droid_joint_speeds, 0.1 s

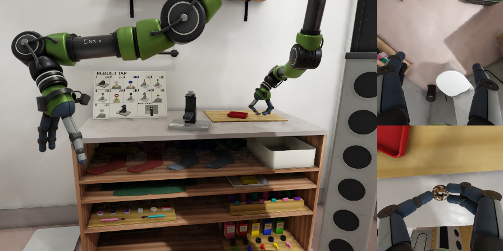R joints 54 7 74 41 -89 78, 376 -504 44, 1 2 -100, -72 -69 -2, 22, tips 0 -21 128, 12 19 131, -12 19 131. L joints 41 33 51 -27 -114 -45, 442 593 129, 0 0 -100, -100 0 0, 126, tips 0 75 145, 12 -74 147, -12 -74 147. Torso joints 782. Base. Camera -142 906 344, 56 -79 -24, -81 -58 1

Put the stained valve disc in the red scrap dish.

[-0.18, 0.07, 0.00, 0.03, 0.56, 0.70, 0.94, 0.000, 0.000, 0.000, 0.000, 0.000, 0.000, 0.000, 0.000, 0.000, 0.00, 0.00, 0.01, 0.00, 0.00, 0.00, 0.00, 0.000, 0.000, 0.000, 0.000, 0.000, 0.000, 0.000, 0.000, 0.000, 0.000, 0.000, 0.000, 0.00]
